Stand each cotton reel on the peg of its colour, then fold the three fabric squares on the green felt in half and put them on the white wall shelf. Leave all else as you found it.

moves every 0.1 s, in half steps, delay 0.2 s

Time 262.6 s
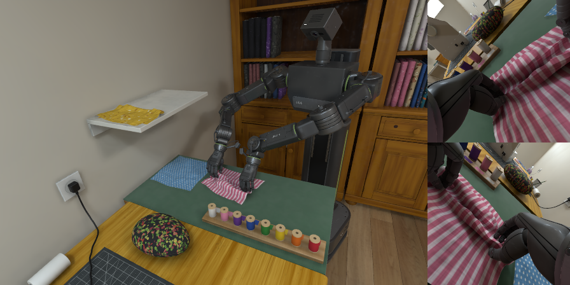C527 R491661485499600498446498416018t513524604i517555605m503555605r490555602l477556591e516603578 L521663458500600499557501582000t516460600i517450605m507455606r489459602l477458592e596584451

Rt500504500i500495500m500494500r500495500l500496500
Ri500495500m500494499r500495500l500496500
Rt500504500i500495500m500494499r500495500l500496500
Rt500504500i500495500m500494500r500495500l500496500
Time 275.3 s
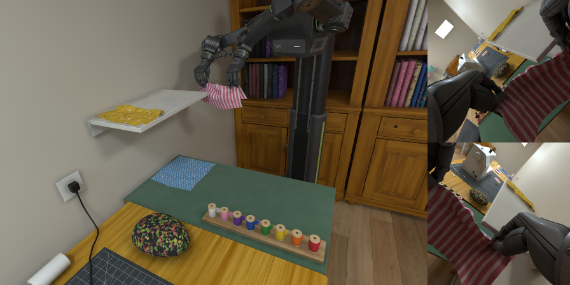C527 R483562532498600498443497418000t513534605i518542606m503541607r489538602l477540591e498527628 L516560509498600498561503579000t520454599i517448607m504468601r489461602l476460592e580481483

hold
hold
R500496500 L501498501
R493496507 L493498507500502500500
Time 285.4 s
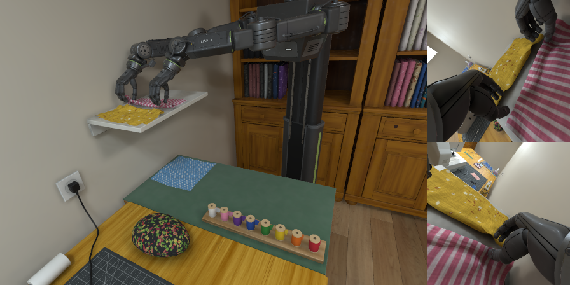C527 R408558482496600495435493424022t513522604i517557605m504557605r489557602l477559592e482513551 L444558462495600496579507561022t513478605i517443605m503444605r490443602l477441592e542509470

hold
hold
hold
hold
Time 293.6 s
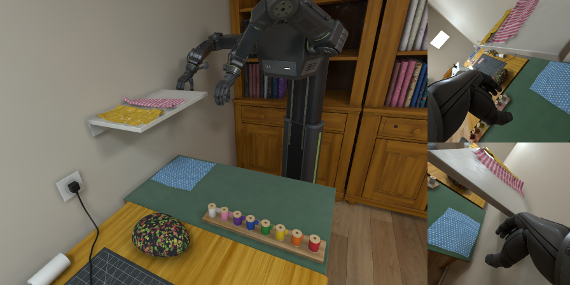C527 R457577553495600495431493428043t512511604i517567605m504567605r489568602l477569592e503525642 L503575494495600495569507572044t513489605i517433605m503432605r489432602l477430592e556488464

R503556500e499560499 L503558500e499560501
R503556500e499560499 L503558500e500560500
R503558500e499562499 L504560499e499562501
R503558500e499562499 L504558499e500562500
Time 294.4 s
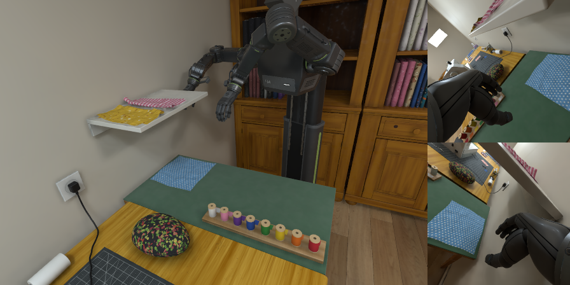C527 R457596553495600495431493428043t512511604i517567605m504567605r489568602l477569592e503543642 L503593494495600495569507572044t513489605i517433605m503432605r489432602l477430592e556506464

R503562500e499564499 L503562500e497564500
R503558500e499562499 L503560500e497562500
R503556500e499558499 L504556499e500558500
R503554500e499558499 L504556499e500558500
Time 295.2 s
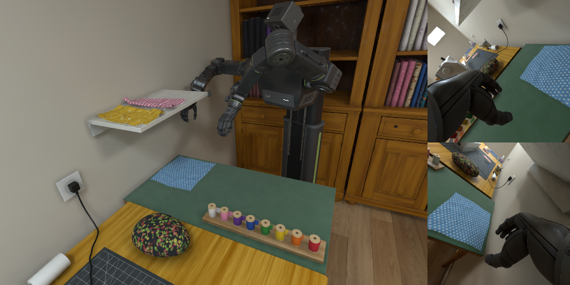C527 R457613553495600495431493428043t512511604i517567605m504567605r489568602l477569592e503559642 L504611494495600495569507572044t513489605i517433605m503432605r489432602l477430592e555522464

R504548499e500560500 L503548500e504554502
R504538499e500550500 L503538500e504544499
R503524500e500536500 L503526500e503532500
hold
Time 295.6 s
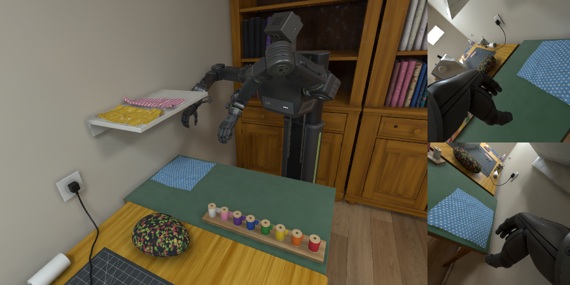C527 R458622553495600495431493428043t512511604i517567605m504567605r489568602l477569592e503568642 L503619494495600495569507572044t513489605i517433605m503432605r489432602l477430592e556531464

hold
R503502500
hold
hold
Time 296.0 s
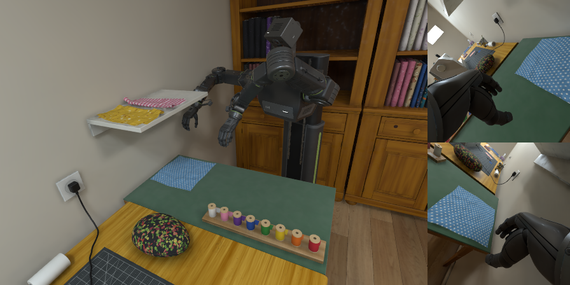C527 R458625553495600495431493428043t512511604i517567605m504567605r489568602l477569592e503573642 L503622494495600495569507572044t513489605i517433605m503432605r489432602l477430592e556535464

hold
R501500499
R497506494t500498500i500501500m500501500r500501500l500502500 L499506499t500501500i500499500m500499500r500499500l500499500
R492512488 L493512498500498500500
R487524480501498499500t500499500 L482522498501496499500e482534495
R479532471r500501500 L472532496e475552488
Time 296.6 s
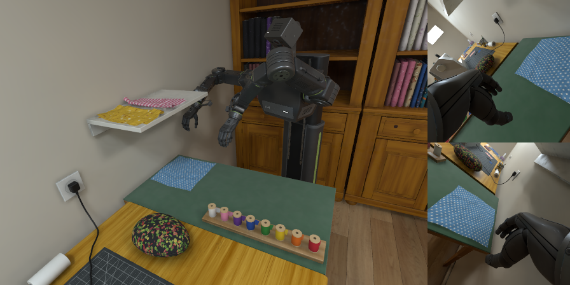C527 R457625553495600495431493428044t512511604i517568605m503568605r489568602l477570592e503573642 L503623494495600495569507572045t513489605i518432605m503432605r489432602l477430592e556535464

R469546460501496499500 L461546496501494499500e468572486
R461554452501496499500 L452556495504492499500e465590483
R456562446501496499500 L446562495504492499500e465606483
R453566443501496499500 L444564495504492499500e468618483
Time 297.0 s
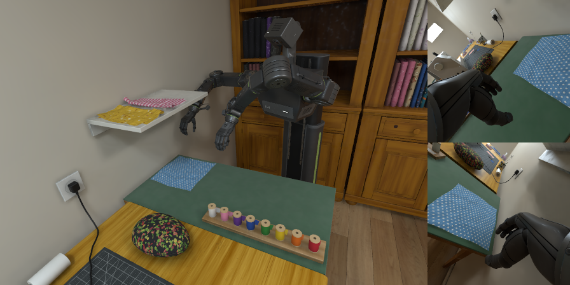C527 R453632548496600496432494427045t512510604i517568605m503568605r489569602l477571592e497579636 L497629494496600496567506574046t513490605i518432605m503431605r489431602l476429592e552544462

R453566440503494500500 L441566495501492499500e472624488
R452562436504494499500 L439566496501490499500e475622499
R449554430 L436564499503490500500e475612515
R446548427503496500500e460548412 L433562504503490500500e475604526
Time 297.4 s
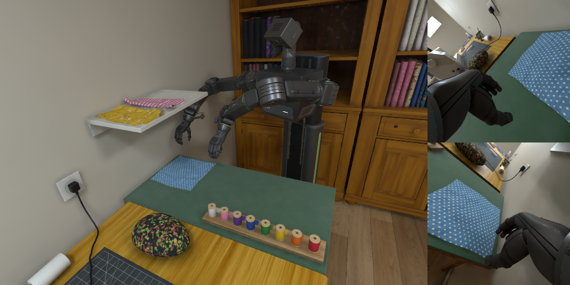C527 R446641540498600497434496425045t512510604i517568605m503568605r489569602l477571592e492586629 L489638493498600497564504577046t513490605i518432605m503431605r489431602l476429592e548557460

R447544424501496499500e463542409 L432558508503490500500e479598539
R447540424501494499500 L432556511503492500500e480596549
R449542424501494499500 L433556510503492500500e482594557
R452544427503494500500 L437556506503492500500e489596559
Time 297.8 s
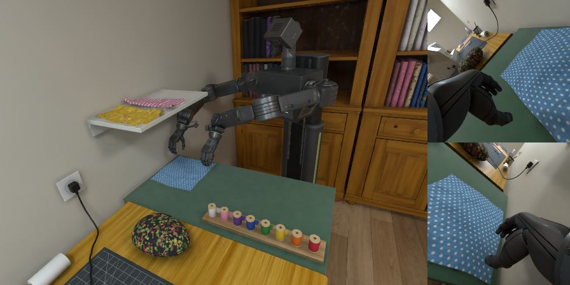C527 R437649529499600498436498423045t512510604i517568605m503568605r489569602l477571592e486594617 L479647494499600499559502580046t513490605i518432605m503431605r489431602l476429592e544573463

R457546439 L448556502503492500500e492586559
R467546452501496501500 L460552498503492500500e496572552
R477540466 L473542495e498558542
R487532480 L483532494501496501500e502542531
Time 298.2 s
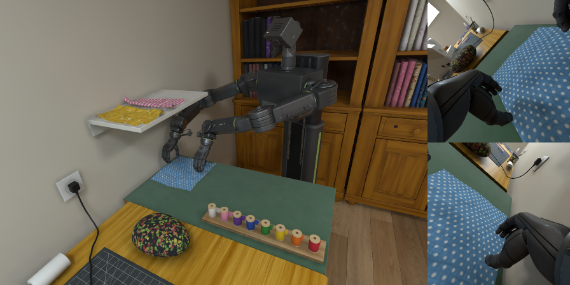C527 R429657518500600500438500421045t512510604i517568605m503568605r489569602l477571592e481600600 L468657495501600500555499583046t513490605i518432605m503431605r489431602l476429592e542590473

R495520488500500500500 L492520497e501528521
hold
hold
L503500500500500500500
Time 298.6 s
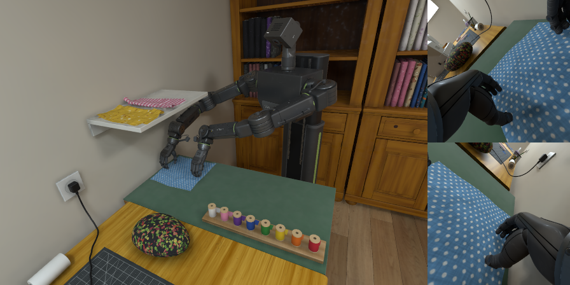C527 R427661515500600500439500421045t512510604i517568605m503568605r489569602l477571592e481602596 L466661494501600501554499584046t513490605i518432605m503431605r489431602l476429592e542595476

L503498500
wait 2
R503502500 L503502500
R503508500 L503508500e502514509
R501512499 L503512500e505520509
R501512499 L503512500e505522509
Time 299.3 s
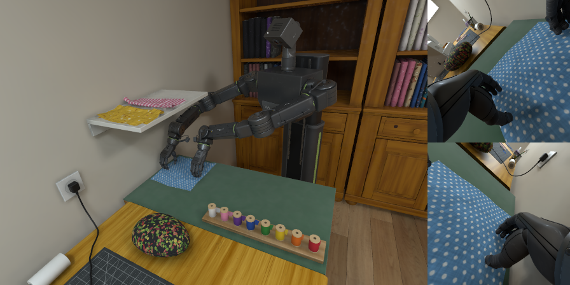C527 R427661515500600500439500421045t512510604i517568605m503568605r489569602l477571592e481602595 L466661494501600501554499584046t513490605i518432605m503431605r489431602l476429592e542596477

R501510499 L503512500e505518509
R503508500 L503510500
hold
Ri500501500
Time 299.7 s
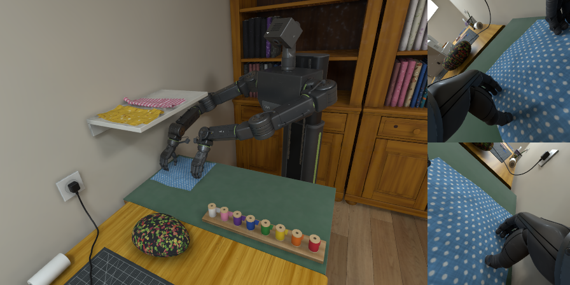C527 R427663515501600500439500421045t512510604i517568605m503568605r489569602l477571592e481603595 L466663494501600501554499584046t513490605i518432605m503431605r489431602l476429592e543598478

hold
hold
R503506500t500505500i500495500m500495500r500495500l500496500 Lt500495500i500505500m500505500r500505500l500505500
L503506497
R503508500r500495500l500496500 Lr500505500l500505500
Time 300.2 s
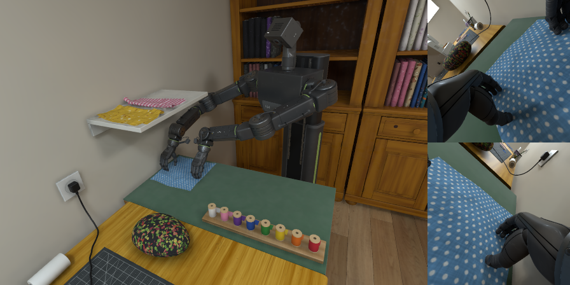C527 R427663515500600500439500421045t512510604i517568605m503569605r489569602l477571592e481603594 L466664494500600500554500584046t513490605i517432605m503431605r489431602l476429592e543599478

Ri500495500m500495500r500495500l500496500 L503506500t500495500i500505500m500505500r500505500l500505500
Rm500495500r500495500l500496500 Lm500505500r500505500l500505500
Rt500505500i500495500r500495500l500496500 Li500505500r500505500l500505500
Ri500495500m500499500r500494500l500496500 Lt500494500i500505500m500501500r500505500l500505500
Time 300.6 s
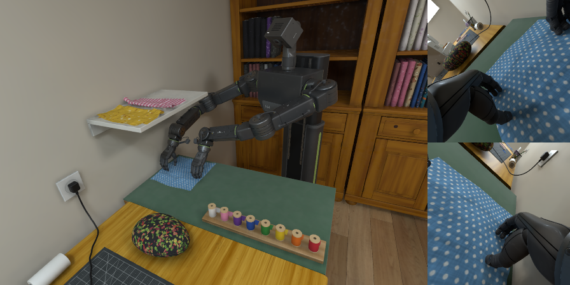C527 R427663515500600499439500421042t512511605i517566605m503566605r489562602l477565592e481603594 L466664494500600500554500584041t513487605i518433605m503434605r489438602l476437592e543599478

Rt501506500i500494500r500494500l500496500 Li500505500r500505500l500505500
R504508502r500494500l500496500 Lt500494500r500505500l501505500
Rt501502500i500499500r500494500l500495500 Lt500493500i500501500r500505500l501505500
Rt501512498i500493498m500497499r500505500l500501500 Lt500492499r500505500l500505500
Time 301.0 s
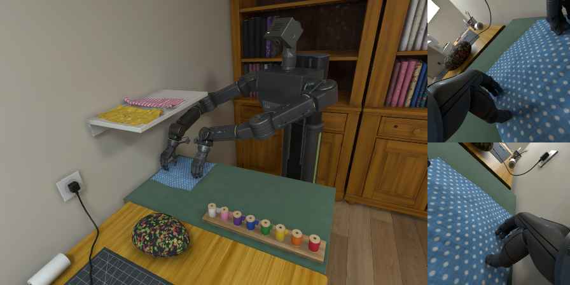C527 R427663515500600499439499421041t512512605i517566606m503566605r489555602l477560592e481603594 L466663494500600500554500584039t512485605i518433606m503434605r489444602l476443592e543599479

Rt502523495i500486497m500494499 Lt500491499i500501499r500505500l500505500
Rt503532491i500481496m500492498 Lt501491498i500504499m500502499r500492500l500491500
Rt503530491i500485497m500492499r500501500l500499500 Lt502481495i500510499m500505499r500490500
Rt502518493i500489498m500490499r500496500l500496500 Lt503471490i500514498m500508498
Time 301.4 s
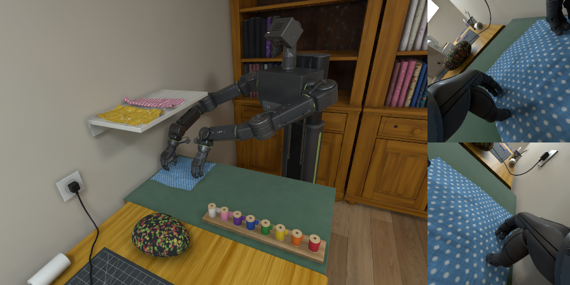C527 R427664515500600500439500421026t513521603i517558604m503562604r489558602l477560592e481603594 L466663495500600501554499584036t512482605i517433605m503434605r489450602l477448592e543599479

Rt501508497i500493498m500490499r500494500l500494500 Lt503472488i500516497m500508498r500497500l500497500
Rt498485508i500505503m500504502r500496500l500497500 Lt502483492i500515497m500507499r500501500l500502500
Rt498488507i500502502r500494500l500494500 Lt498518507i500498501m500498502l500501500
Rt499491506r500494500l500494500 Lt497518510m500501502r500506500l500505500
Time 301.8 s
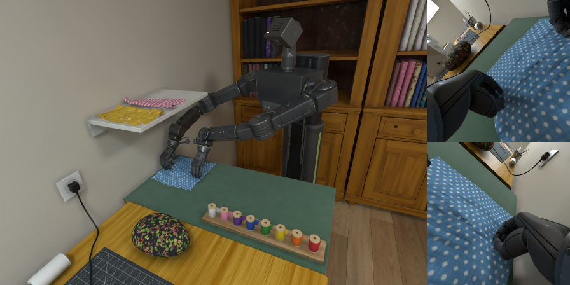C527 R427664514500600500439500421000t514542597i518548603m503557604r489555603l477557592e481603594 L465664494500600500554500584005t515457597i518439605m503441603r489440602l477438592e543599478

Rt500500501i500499501r500494500l500494500 Lt498515509m500502502l500505500
Rt500502501i500497501r500494500l500494500 Lt499503503i500494501r500506500l500505500
Rt500502500r500494500l500494500 Lt500498501m500502501r500506500l500505500
Rt500503500i500495500r500494499l501494500 Lt500495500m500499500r500506500l500505500
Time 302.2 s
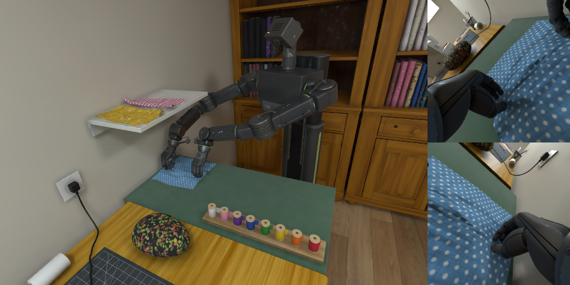C527 R427664515500600499439499421009t513533604i518551605m503561605r489549603l476550592e481603594 L466664494500600500554500584015t512469604i518441605m503442605r489445602l477442592e543599479

Rt500505500i500494500r500494499l501494499 Lt500494500r500506500l500505500
Ri500498500r500495500l501495499 Lt500493500r500506500l500506500
Rt500504500i500499499 Lt501492497i500504499m500503499r500495500l500497500
Rt500506499i500493498m500498500r500505500l499502500 Lt502481492i500511498m500507498
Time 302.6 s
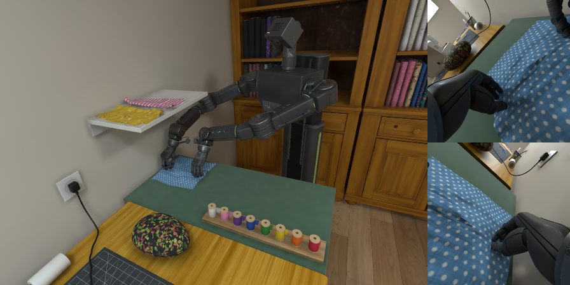C527 R427663515500600499439499421007t513536604i518548606m503563606r489541602l477543592e481603594 L466663495500600501554499584016t512468605i518437605m503442605r489452603l477448592e543599479

Rt501515493i499486495m500494498r500508500l500508500 Lt504470484i500517496m501511497r500495500l500497500
Rt500499500i500496499m500498500r500504500l500506501 Lt504471484i499515496m501510497
Rt500501500i500498499m500495500r500495500l500497500 Lt502484490i499512497m500506498
Rm500496501r500494500l500495500 Lt499515507i500497502m500497502r500502500l500502500
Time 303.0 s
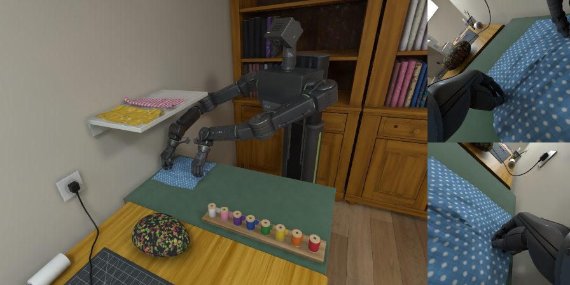C527 R427663515500600499439499421001t512540604i518547606m503561605r489543602l477543591e481603594 L466664494501600501554499584000t514452600i518444604m503448604r489448603l477446592e543599479

Rm500495500r500495500l500494500 Lt499512506i500501501m500501502r500506500l500506500
Rm500495500 Li500502501
Rt501500500m500491500r500502500l501500500 Lt499506503i500508501m500501501r500502499l501503500
R504504502t501488500i500503499m500496500r500511500l500513500 L503500500t500516501i500502500m500494500r500492499l501493500
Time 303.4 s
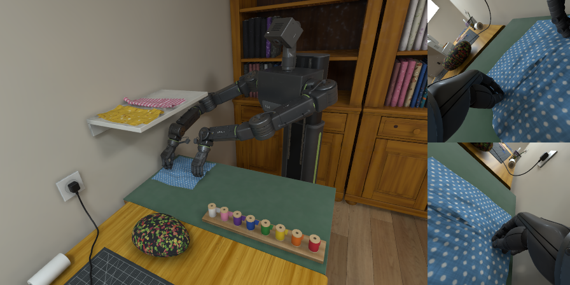C527 R427663515500600499439499421000t512540605i518548606m503556605r489539603l476541592e481603594 L466664494500600501554499584000t513455602i518443605m503450605r489450603l476449592e543599479

R504496502t501484500i500511499m500504500r500518500l500519500 L504494502t500523501i500495500m500487500r500490499l500486500
R504490502t501481500i499517498m500513500r499522501l499519500 L504490502t500523500i500488499m500484500r500486500l500483500
R503484500t500473499i499524497m501517499r501519500l500517500 L503484500500500500500t500524499i499482499m500485500r500485501l499486500
R503482500t500475499i499518499m501519499l499514500 L504482499i500488499r500486500l500488499
